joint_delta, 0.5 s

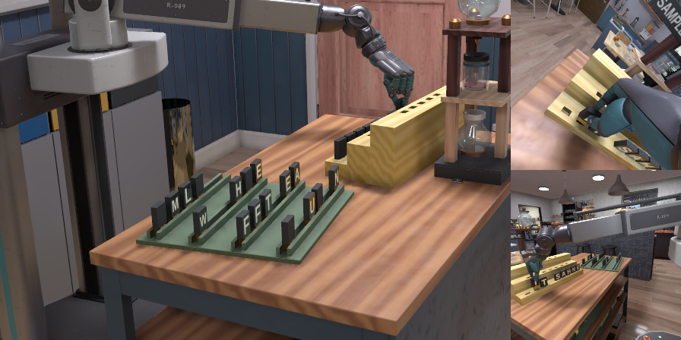R joints -29 81 177 -29 -54 51, 735 306 99, 2 0 -100, 98 -19 2, 0, tips 15 41 121, 16 63 122, 7 32 71, -8 29 64, -17 31 57. Torso joints 700. Camera 1322 -1745 664, -42 85 -33, 90 42 -5

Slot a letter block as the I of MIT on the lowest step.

R500489502496509506500t502513495i502486497m500500500r500500499l501501501
